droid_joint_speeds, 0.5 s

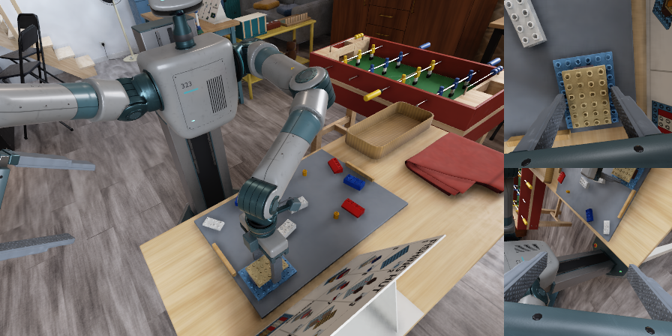R joints -40 124 38 67 162 -112 -12, 510 -444 386, -33 66 -67, 23 -63 -74, 128. L joints 97 -9 -109 62 -74 75 -23, 647 -149 47, 0 0 -100, 100 0 0, 73. Torso joints 613. Camera 989 -353 732, -66 38 -65, 57 82 -10

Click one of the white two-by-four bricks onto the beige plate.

[0.00, 0.00, 0.00, 0.00, 0.00, 0.00, 0.00, 0.00, 0.07, 0.02, 0.01, 0.05, 0.05, 0.02, -0.17, 0.43, -0.001]
